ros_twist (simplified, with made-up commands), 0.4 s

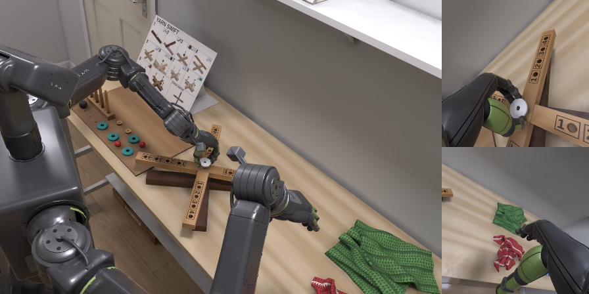R 459 -316 366, 0 0 -100, 100 0 0, 96, tips 15 -12 123, 21 106 124, 4 106 125, -13 107 122, -28 104 102. L 514 140 118, -1 0 -100, -99 -14 1, 31, tips 15 -23 124, 24 -69 125, 6 -69 125, -10 -43 56, -22 -42 51. Base. Camera 74 -659 1023, 39 63 -67, 89 -45 9

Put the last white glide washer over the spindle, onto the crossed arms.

right_twist: {linear: {x: 0.000, y: 0.000, z: 0.000}, angular: {x: 0.00, y: 0.00, z: 0.00}}
right_gripper: {position: 0.096}
right_thumb: {thumb_x: 0.000, thumb_y: 0.000, thumb_z: 0.000}
right_index: {index_x: 0.000, index_y: 0.000, index_z: 0.000}
right_middle: {middle_x: 0.000, middle_y: 0.000, middle_z: 0.000}
right_ring: {ring_x: 0.000, ring_y: 0.000, ring_z: 0.000}
right_little: {little_x: 0.000, little_y: 0.000, little_z: 0.000}
left_twist: {linear: {x: -0.001, y: -0.001, z: -0.015}, angular: {x: 0.00, y: -0.01, z: 0.00}}
left_gripper: {position: 0.016}
left_thumb: {thumb_x: 0.000, thumb_y: 0.000, thumb_z: 0.000}
left_index: {index_x: 0.000, index_y: 0.000, index_z: 0.000}
left_middle: {middle_x: 0.000, middle_y: 0.000, middle_z: 0.000}
left_ring: {ring_x: 0.000, ring_y: 0.000, ring_z: 0.000}
left_little: {little_x: 0.000, little_y: 0.000, little_z: 0.000}
cmd_vel: {linear: {x: 0.000, y: 0.000}, angular: {z: 0.000}}
